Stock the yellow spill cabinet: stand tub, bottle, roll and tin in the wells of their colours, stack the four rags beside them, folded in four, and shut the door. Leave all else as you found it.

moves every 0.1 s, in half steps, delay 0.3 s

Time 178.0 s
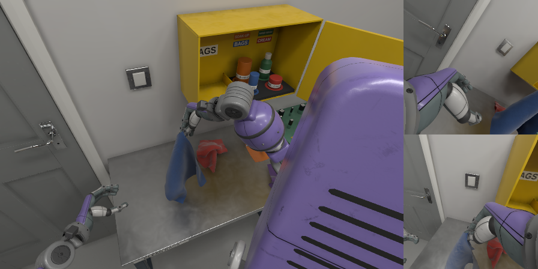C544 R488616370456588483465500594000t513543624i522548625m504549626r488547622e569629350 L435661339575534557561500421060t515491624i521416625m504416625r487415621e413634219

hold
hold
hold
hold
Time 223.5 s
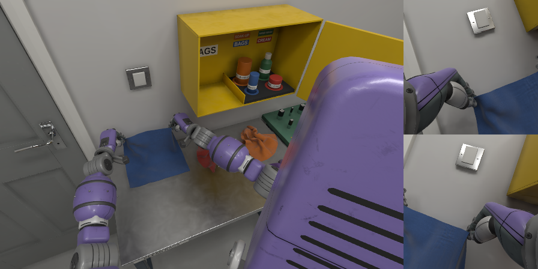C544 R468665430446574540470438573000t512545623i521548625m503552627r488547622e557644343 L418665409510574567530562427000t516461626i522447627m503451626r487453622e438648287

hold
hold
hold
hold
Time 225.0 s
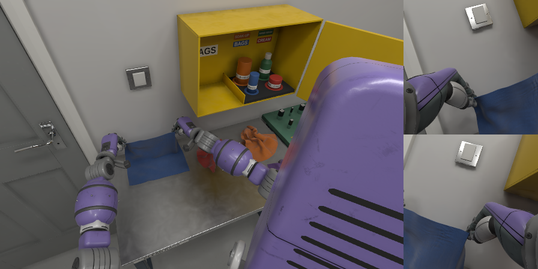C544 R474671426447576538469441575000t512545623i521548625m503552627r488547622e565650341 L419672405510576564531559425000t516461626i522447627m503451626r487453622e438653283

R521536464496500498500 L515534466496500498500
R520540462494500499500 L513536465
R519538463e530524480 L511536466496500498500
R519540463496500498500e528522481 L514538467
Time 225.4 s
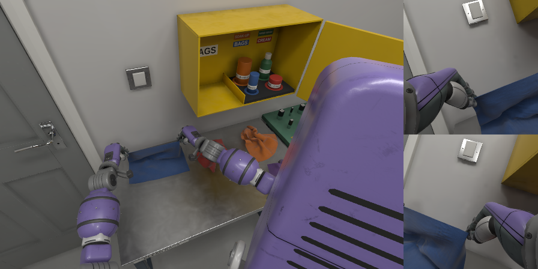C544 R479679418449578536469444576000t512546623i521548625m503552627r488547622e572657336 L422679398511578562532556424000t516461626i522447627m503451626r487453622e439660276

R515536466496500498500 L515534468496500498500
R512526478 L510522479
L502506492
hold
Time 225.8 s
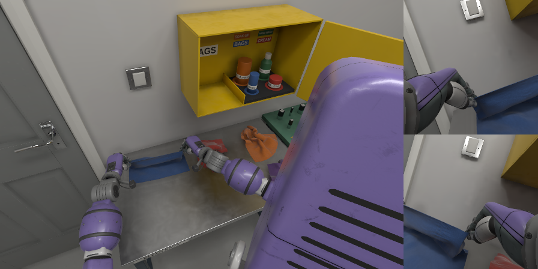C544 R482687410449579534468446578000t512546623i521548625m503552627r488547622e577662332 L425687391512579560532554422000t516461626i522447627m503451626r487453622e440665269

hold
hold
L500500500
R498490508 L497490509
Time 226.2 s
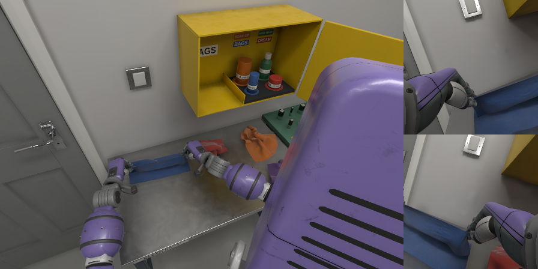C544 R483689409450580533468447579000t512546623i521548625m503552627r488547622e578663331 L426689389513580559533553422000t516461626i522447627m503451626r487453622e440666268

R492472524501500502500 L490474528501500502500
R489460537504500502500 L485460542504502502500
R485456542 L482458546
R486460541503498501500 L482462546504500502500
R486462543504498502500 L484466547
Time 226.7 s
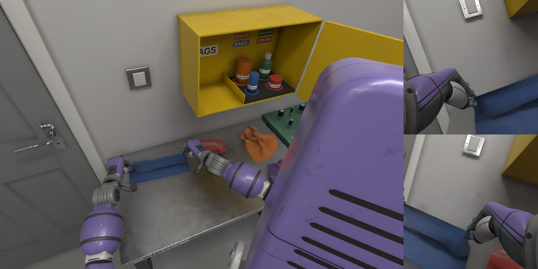C544 R482685412449579534468446578000t512546623i521548625m503552627r488547622e575660334 L424685393512579560532554422000t516461626i522447627m503451626r487453622e439662273

R487470545504500502500 L485472549504500502500
R487474545504500502500 L482478548504500502500
R487478545 L482480548
R485478546504500502500 L477480549504500502500
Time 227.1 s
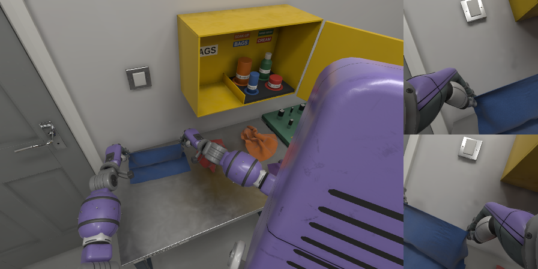C544 R479677421448578536468444576000t512546623i521548625m503552627r488547622e570653339 L421678402512578561531556423000t516461626i522447627m503451626r487453622e439654283

R490484538 L485486539
L493494519503498501500
hold
hold
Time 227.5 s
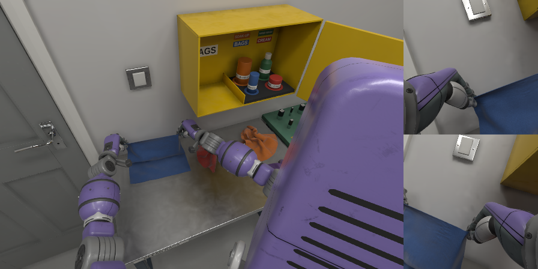C544 R476673430447576537469442575000t512546623i521548625m503552627r488547622e563646343 L417674412511576563530558425000t516461626i522447627m503451626r487453622e443642295

hold
hold
hold
R500500500
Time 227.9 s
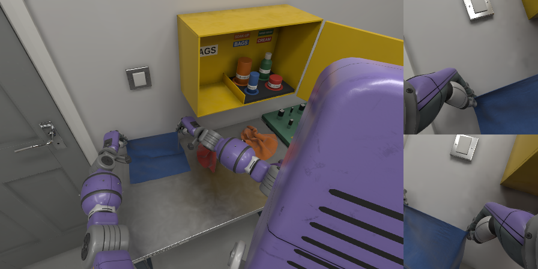C544 R476672431447576538469441575000t512546623i521548625m503552627r488547622e563645343 L417673414510576564531559425000t516461626i522447627m503451626r487453622e443642296

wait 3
R498496508 L498500501
R496490515 L498498504
R493488519
R495490518 L499496503
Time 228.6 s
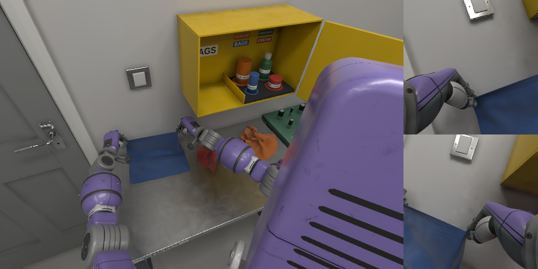C544 R476672431447576538469441575000t512546623i521548625m503552627r488547622e563645343 L417673414510576564531559425000t516461626i522447627m503451626r487453622e443642296

R498492511
R501498502 L499500498
R506514484 L503514486
R512526468 L508526473497500499500e473532460
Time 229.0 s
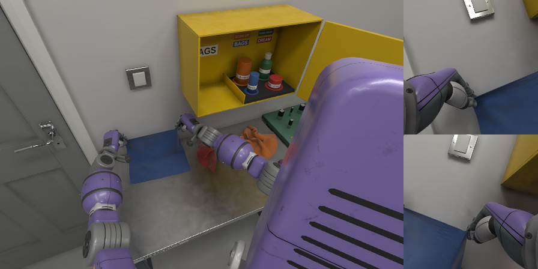C544 R475670435447576538469441575000t512546623i521548625m503552627r488547622e559640345 L417673414510576564531559425000t516461626i522447627m503451626r487453622e444641297

R516534460499500498500 L511532466e468536452
R518532462497500499500 L514530464
R516536460497500499500 L516534463496500498500
R518532462497500499500 L514532464
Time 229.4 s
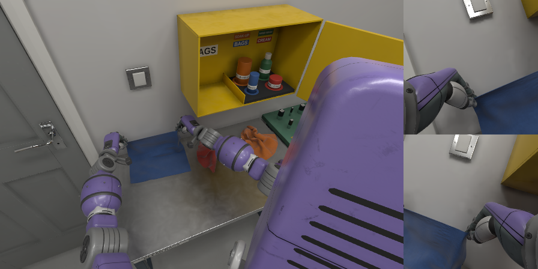C544 R476673432447576538469442575000t512546623i521548625m503552627r488547622e562645343 L417675412510577563531558425000t516461626i522447627m503451626r487453622e442644293

R518534459e534530479 L513530465496502498500
R516532460497500499500e533528480 L514530464
R516534460496500498500 L513528465497500499500
R515534461 L511532463
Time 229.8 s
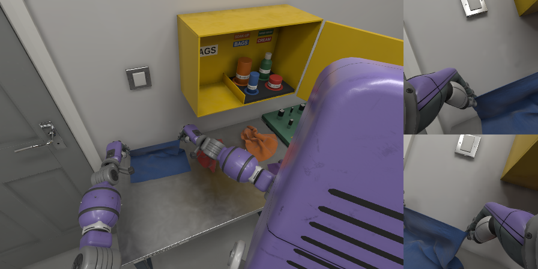C544 R479680423448577536469443576000t512546623i521548625m503552627r488547622e570655338 L421683404511578562532556424000t516461626i522447627m503451626r487453622e438653283

R514532464497500499500 L512528468499500498500
R514536464 L512532468
R514534467497500499500 L512530471499500498500
R514536467 L510530472497500499500
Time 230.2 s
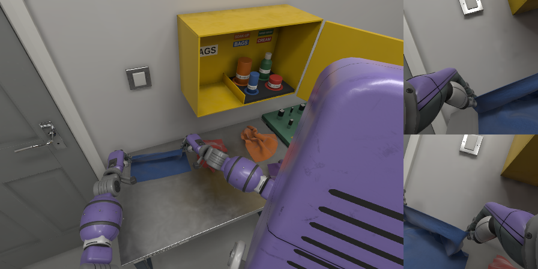C544 R483687414449579535468445577000t512546623i521548625m503552627r488547622e575661333 L423689397511579560532555423000t516461626i522447627m503451626r487453622e438660275

R512532471 L510528472
R512532471499498498500 L508526473499500498500
R512530471 L509526474
R511526473 L509522477
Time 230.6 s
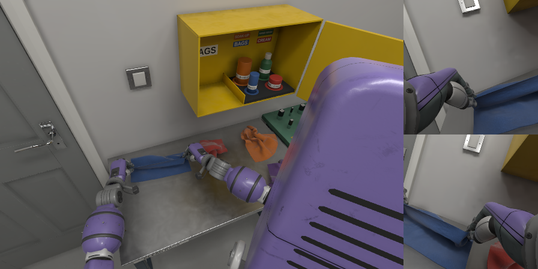C544 R485694407450579534468446578000t512546623i521548625m503552627r488547622e578667327 L426695391512580559532553422000t516461626i522447627m503451626r487453622e440664270

R507516486 L505514487
L501506494
hold
R500500500498500501500
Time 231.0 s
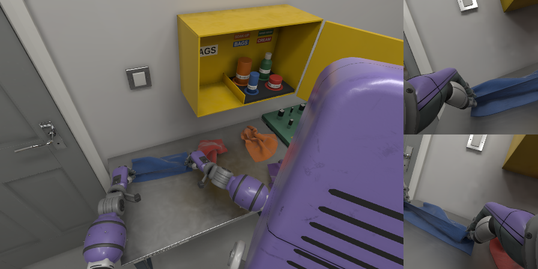C544 R487700402450580533467447578000t512546623i521548625m503552627r488547622e580670323 L428700386513580559532553422000t516461626i522447627m503451626r487453622e441668265

hold
hold
hold
R504502492506500501500 L501502494504500502500
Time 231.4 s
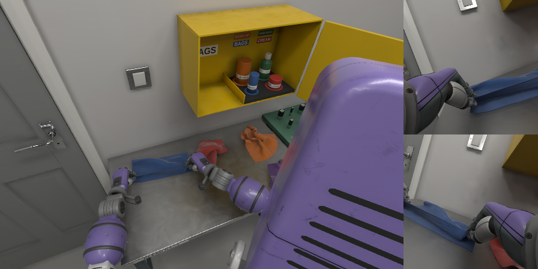C544 R487700402450580533468447578000t512546623i521548625m503552627r488547622e580670323 L428700386513580559532553422000t516461626i522447627m503451626r487453622e441668265

R509502484509500503500 L502502489508500504500
R511504481511500505500 L502502484511500505500
R509500484511500505500 L500500486512500504500
R505502489508500504500
hold
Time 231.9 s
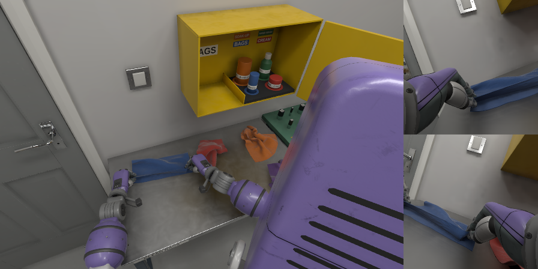C544 R488700399448577537469443576000t512546623i521548625m503552627r488547622e581673318 L428700384511577563531557424000t516461626i522447627m503451626r487453622e441669263

R503500501
hold
Rt509536479
Rt507524487i498486493m501491494r499505500 Lt503467484i498518492m501506495r500495501
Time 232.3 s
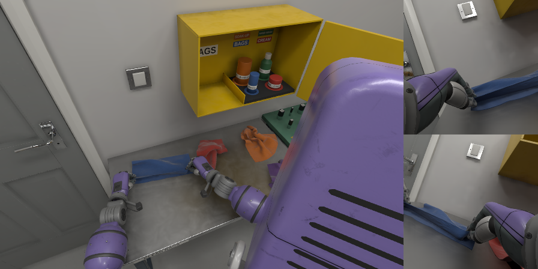C544 R489700398447575540470440574000t512546623i521548625m503552627r488547622e581675315 L428700383510575565531560426000t516461626i522447627m503451626r487453622e441669261

Rt504501497i500504499m501504497r500510500 L497500499501500502500t501492495i499501497m501492499r500489501
Rt503484501i500516501m501513498r500521502 Lt500510498i501489499m501487500r500485500
Rt504480501i500517501m501513498r500516501 Lt501513499i503485500m501486500r500485499
Rt504480502i499517500m501512500r500510499 Lt500515500i502487500m500487500r500492499
Rt501491501i500507500m500505501 Lt500507501i501495500m500494500r500495500
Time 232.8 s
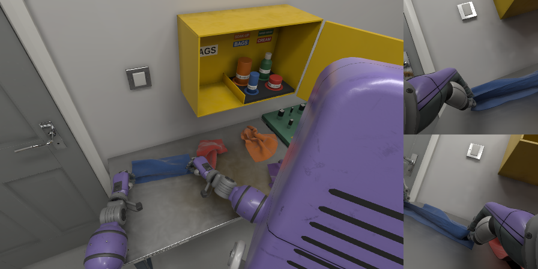C544 R489700398447575540470440574000t513543622i521553625m504557625r487557622e581675315 L428700383510575565530560426002t515461624i520444625m504443625r487443622e441669261

Rt500497501i500501500m500501501 Li500500499
R500502500499500498500t499498501 Li500501500m500501500
hold
Rt498497501 Lt499503500i500501500
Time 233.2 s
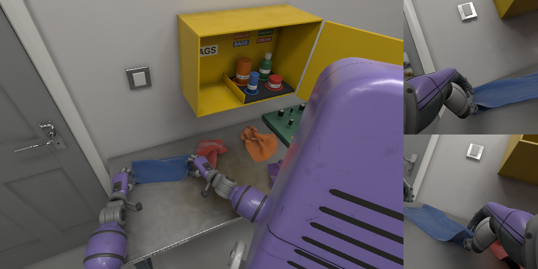C544 R489700398447575540470439574025t516528624i521568625m504568625r487567621e581675315 L428700383510575566530561426025t515472624i522432625m504432625r487434622e441669261

R502502499 L501500497
R508500494 L498498489
R515496487t498496500 L494494480t499503501
R519492482 L492490474499500498500
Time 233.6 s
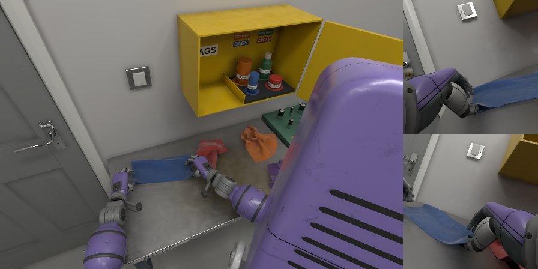C544 R489700398447575539469440574023t516528624i521566626m504567626r487567621e582675316 L428700383510575565530560426024t515472624i521434625m504433625r487434622e441669261

R521486481497500499500 L493484471
R523478477494500499500t500499500 L493478464496500498500t500499500
R523472473493500497500t501502500 L492472460493500497500
R524464467489500495500e550476517 L493464454491500497500
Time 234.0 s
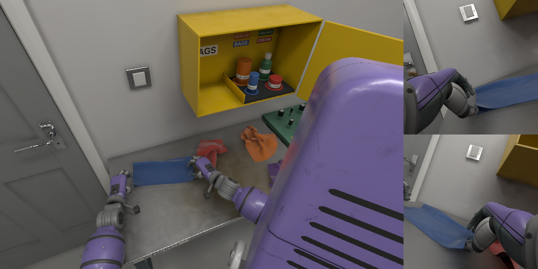C544 R493698395447576539470441574027t514525625i521566626m504567626r487567621e586675314 L427698378510575565530560426027t514475625i521434625m504433625r487434622e440670256

R525456466487500495500 L492458452491500497500
R526452463486498493500 L493454450489500495500
R525456462486498493500 L492456452489500495500
R517472474 L496472469
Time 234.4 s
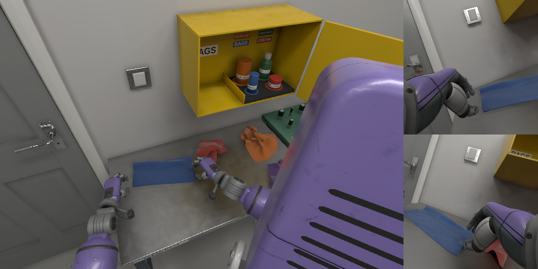C544 R498692389450579534468447578025t515527625i521566626m504567626r487567621e596671316 L425692369512579561532555423026t515474625i521434625m504433625r487434622e438671247

R506490491494500499500 L499490488
R500500500
R499500503500500500500
L500500500
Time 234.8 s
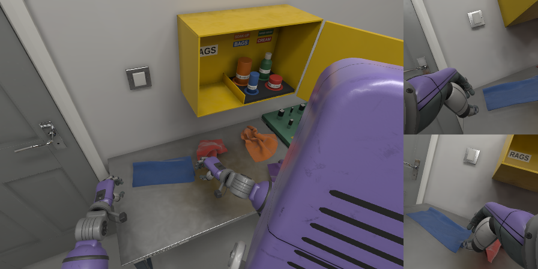C544 R502686383452583528466453582025t515527625i521566626m504567626r487567621e601667318 L424686362513581557533551420026t515474625i521434625m504433625r487434622e435669242

R500500500
B501500500
B510500500
B525499500
L499504506497500499500 B539499500
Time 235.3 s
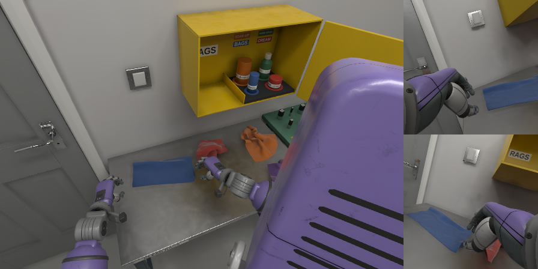C544 R502686383452583528466453582025t515527624i521566626m504567626r487567621e601667318 L424686362513581557533551420026t515474625i521434625m504433625r487434622e435669242

B543500500
B535500501
B518500501
hold
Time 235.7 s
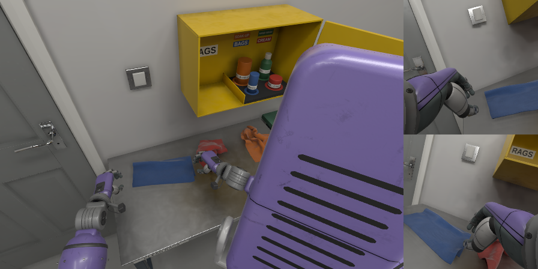C544 R497686396452583528466453582025t515527624i521566626m504567626r487567621e597667330 L419686375513582556533550420026t515474625i521434625m504433625r487434622e430669254

hold
hold
hold
hold
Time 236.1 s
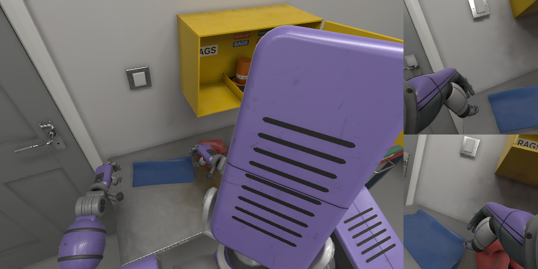C544 R495686399452583528466453582025t515527624i521566626m504567626r487567621e595667335 L418686378513582556533550420026t515474625i521434625m504433625r487434622e428669258

hold
hold
R487502499503488493500t500496500i500505500m500504500r500505500 L499500496
R473504499507476486500t500490500i500510500m500510500r500510500 L501498490499500498500
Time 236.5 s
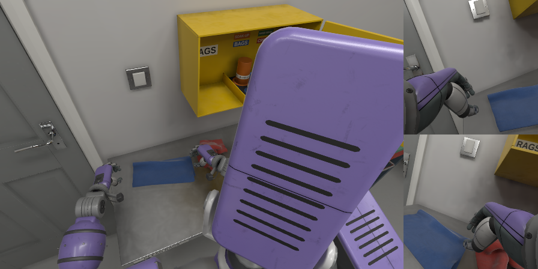C544 R495686399452583528466453582025t515527625i521566626m504567626r487567621e595667335 L418686378513582556533550420026t515474625i521434625m504433625r487434622e428669258

R466502499509470482500t500486500i500515500m500514500r500513500 L500498486497500499500
R466504496509468482500i500511500r500511500 L499498484497500499500
R466502496509468482500t500493500 L499498484
R466504496509468482500 L500496486499500498500
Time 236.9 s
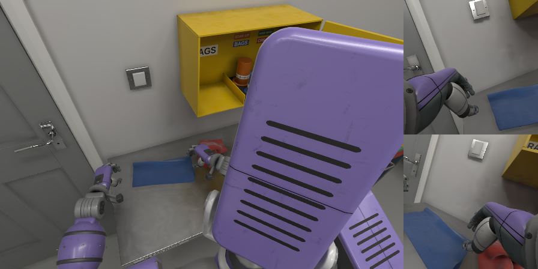C544 R491686399455586525452453574042t515518625i521576626m504576626r487576621e594663340 L418686376514582556533549419026t515474625i521434625m504433625r487434622e428669257

R466502496508470483500 L500498486497500499500
R466504496508468483500 L500498486497500499500
R466502496508468483500 L501498487
R466504496509470482500 L501498487499500498500
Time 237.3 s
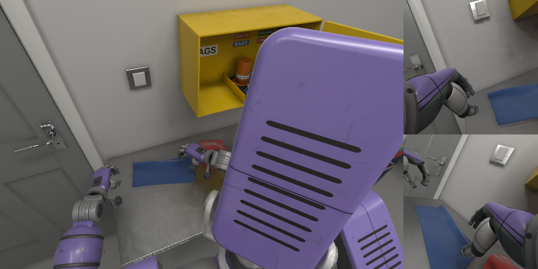C544 R484687398461590522431457558055t515512625i521582626m504581626r487582621e590656349 L417685373514583554534548419026t515474625i521434625m504433625r487434622e427668254

R466502496509470482500 L500496486
R466504496508470483500 L500496486497500499500
R466502496508468483500e460446537 L500498486497500499500
R466504496508470483500e456448532 L500500486496500498500
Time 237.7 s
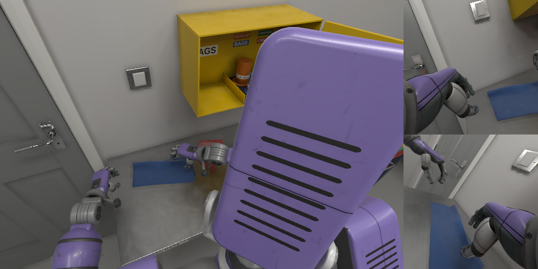C544 R477688397469593520416463539055t515512625i521582626m504582626r487582621e584647357 L418684371514583554534547418026t515474625i521434625m504433625r487434622e427668251

R466502496510470483500 L500498486
R465504495509470482500 L498496487
R466506496509470482500 L500498486
R467506498508468483500 L500498486497502499500
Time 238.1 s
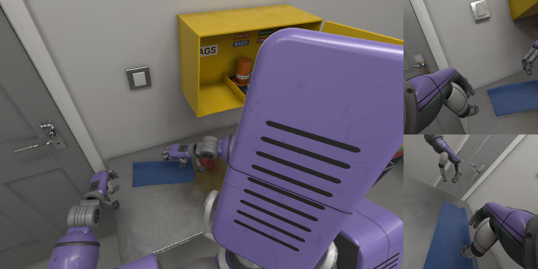C544 R470689397476595520405473517055t515512625i521582626m504582626r487582621e575637364 L418684367515584552534545418026t515474625i521434625m504433625r487434622e426667249

R469512501508468483500 L500498486
R469516504509470482500 L501496487497500499500
R468524507509470482500 L501498487
R472526509509472484500 L501498487499500498500
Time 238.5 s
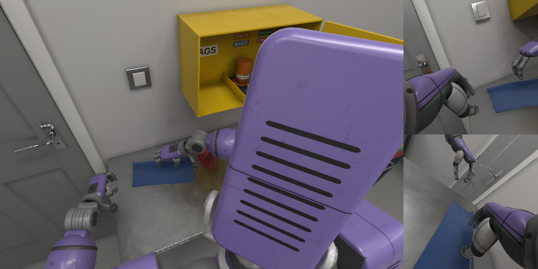C544 R464691397484596521401485494055t515512625i521582626m504582626r487582621e564632366 L418683364516585551534544417026t515474625i521434625m504433625r487434622e425665246

R484520506506482491500 L499498491
R494508502
R501500502502498499500
hold
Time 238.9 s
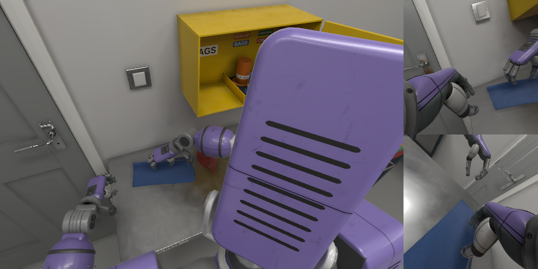C544 R459695398490597524403496476055t515512625i521582626m504582626r487582621e551634364 L418683362516585550535543416026t515474625i521434625m504433625r487434622e424665244

R500500500
hold
hold
hold
hold
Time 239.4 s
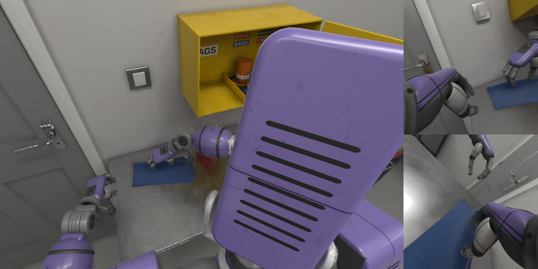C544 R459696398490596524403496475055t515512625i521582626m504582626r487582621e551634364 L418683362516585550534543416026t515474625i521434625m504433625r487434622e424665244

L499500498
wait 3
R500512500
R500524500
R499528498
R500524500
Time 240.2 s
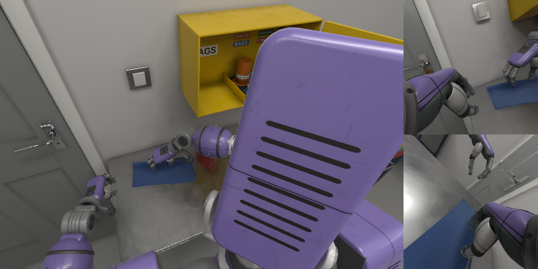C544 R459696398490596524403496475055t515512625i521582626m504582626r487582621e551634364 L417683362516585550534543416026t515474625i521434625m504433625r487434622e424665244

R500520500
R500518500
hold
hold
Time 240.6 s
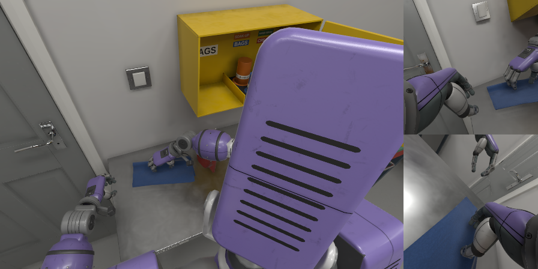C544 R459701398490597524403497475055t515512625i521582626m504582626r487582621e550637362 L417683362516585550534543416026t515474625i521434625m504433625r487434622e424665244

Rt501501500
hold
Rt502501500
Rt501504500i500497500m500497500r500497500
Rt501505500i500495500m500494500r500495500
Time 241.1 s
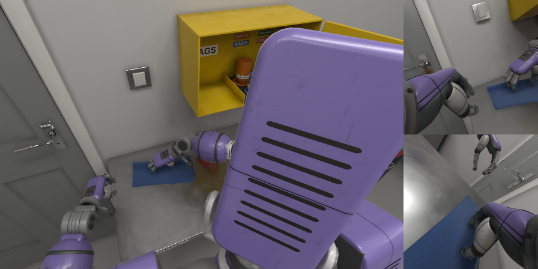C544 R459702398490596525403497475055t514511624i521582626m504582626r487582621e549637362 L418683362516585550534543416026t515474625i521434625m504433625r487434622e424665244

R502506499
Rt501505500i500495500m500494500r500495500
Rt501505500i500495500m500494500r500495500
Ri500495500m500494500r500495500
Rt502505500i500494500m500494500r500495500
Rt502505500i500494500m500494500r500495500
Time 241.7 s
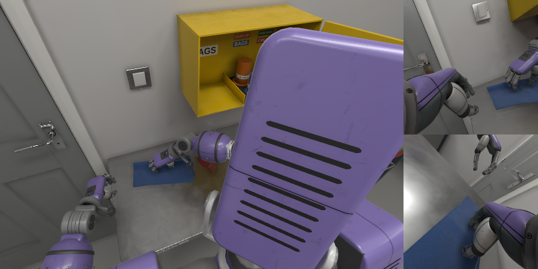C544 R459702398490596525403497475046t513515624i521576626m504574626r487576621e549637362 L418683362516585550534543416026t515474625i521434625m504433625r487434622e424665244

Rt502505500i500494500m500494500r500495500
Rt502505500i500494499m500494499r500495500
Rt501505500i500493499m500494499r500495500
Rt501505500m500494500r500495500
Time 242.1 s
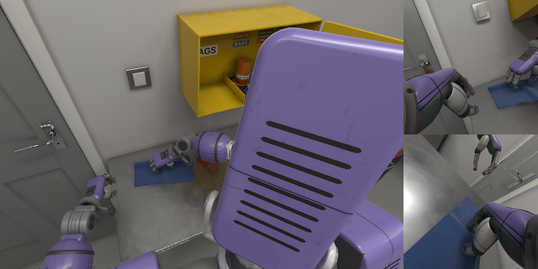C544 R459702398490596525403496475035t514519624i521570626m504567626r487570621e549637362 L418683362516585550534543416026t515474625i521434625m504433625r487434622e424665244

Rt501505500i500496500r500495500
Rt502505500i500497500m500495500r500495500
Rt502505500i500497501m500494500r500495500
Rt502505500i500496500r500495500
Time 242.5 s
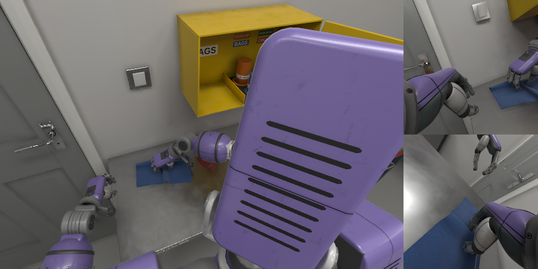C544 R459702398490596525403497475023t513523624i521563625m504559625r487564621e549637362 L418683362516585550534543416026t515474625i521434625m504433625r487434622e424665244

Rt501506500i501495500m500495500r500495500
Rt501506500i501494500m500494500r500495500
Rt501506500i500495500m500494500r500495500
Rt501506500i500494500m500495499r500495500
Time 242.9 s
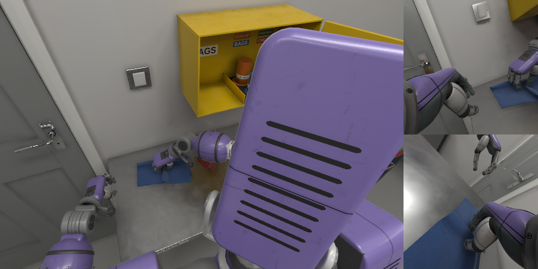C544 R459702398490596525403496475014t514528624i520560626m504554626r487558622e549637362 L417683362516585550534543416026t515474625i521434625m504433625r487434622e424665244

Rt500507500i500493500m500496499r500495500
Rt500508500i500493499r500495500
Rt500509499i500492498
Rt501514496i499491497m501495497
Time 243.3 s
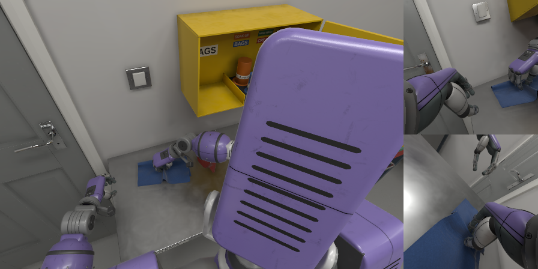C544 R459702398490596525403496475006t515532625i521556626m504550627r487551622e549637362 L417683362516585550534543416026t515474625i521434625m504433625r487434622e424665244

Rt503529489i498483493m501490495
Rt506542479i497475488m502486492
Rt507544476i497474486m502485491
hold
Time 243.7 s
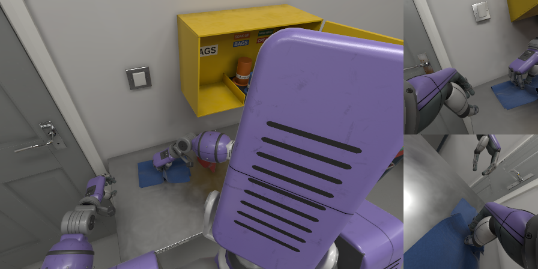C544 R459702398490596525403496475002t514534626i521552626m504549627r487547622e549637362 L418683362516585550534543416026t515474625i521434625m504433625r487434622e424665244

Ri497476487
hold
Ri497477488
hold
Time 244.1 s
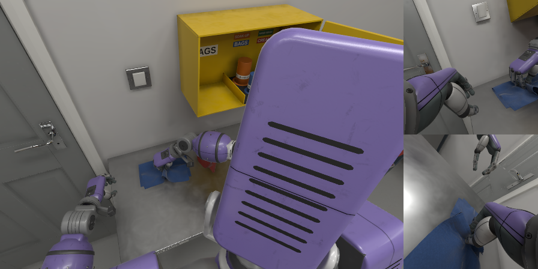C544 R459702398490596525403496475000t514535625i521549625m504550627r487547622e550637362 L418683362516585550534543416026t515474625i521434625m504433625r487434622e424665244

hold
Rt507545476i497476487
hold
hold
hold
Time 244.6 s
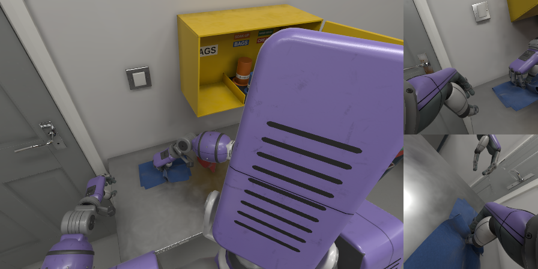C544 R459702398490596525403496475000t514535625i521549625m504550627r487548622e549637362 L417683362516585550534543416026t515474625i521434625m504433625r487434622e424665244

Rr502494497
hold
hold
hold
hold
